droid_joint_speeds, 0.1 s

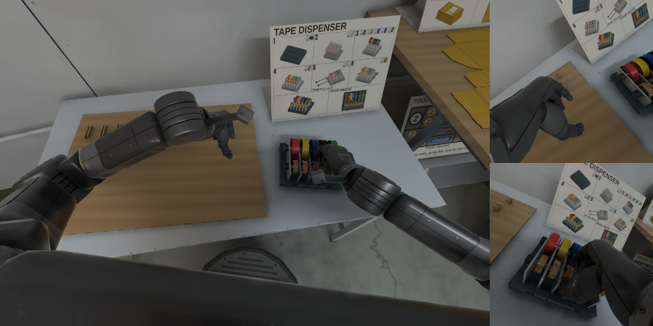R joints 21 52 -52 127 6 -61 73, 409 -157 70, 20 22 -95, 98 0 21, 28, tips 15 17 124, 15 77 125, 6 44 74, -10 40 66, -22 39 59. L joints 43 36 -51 130 32 -95 74, 396 89 158, -6 -24 -97, -100 -6 8, 32, tips 15 -14 124, 15 -79 125, 6 -44 74, -10 -40 67, -21 -39 59. Torso joints 298. Base. Head 7 58. Camera 77 8 622, 50 7 -86, 12 -99 0

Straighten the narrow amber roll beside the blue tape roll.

[-0.01, 0.00, 0.00, -0.02, 0.00, 0.03, 0.00, 0.71, 0.000, 0.000, 0.000, 0.000, 0.000, 0.000, 0.000, 0.000, 0.000, 0.000, 0.000, 0.000, 0.000, 0.000, 0.000, 0.00, 0.00, 0.00, 0.00, 0.00, 0.00, 0.00, 0.66, 0.000, 0.000, 0.000, 0.000, 0.000, 0.000, 0.000, 0.000, 0.000, 0.000, 0.000, 0.000, 0.000, 0.000, 0.000, 0.000, 0.000, 0.000, 0.00, 0.00, 0.00]
